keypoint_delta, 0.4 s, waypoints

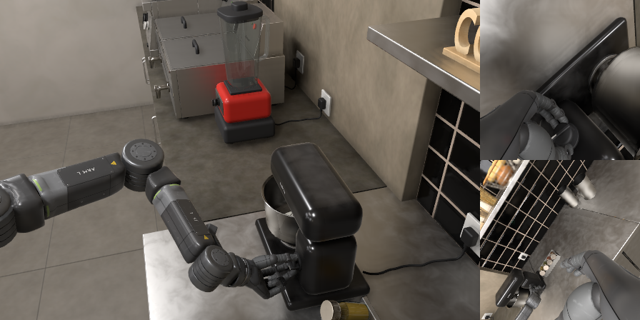R -337 354 189, 36 24 90, 80 42 -43, 96, tips 15 -12 123, 21 106 124, 4 106 125, -13 107 122, -28 104 102. L 88 758 708, 95 -1 32, 6 -97 -22, 27, tips 14 -25 124, 24 -66 125, 5 -69 126, -10 -43 56, -22 -42 51. Camera 1717, -2 55 83, 100 4 0

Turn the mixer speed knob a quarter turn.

R500500500499500500500500500 L501499499500493499501502501t500502500i500499500m500499500r500500500l500500500
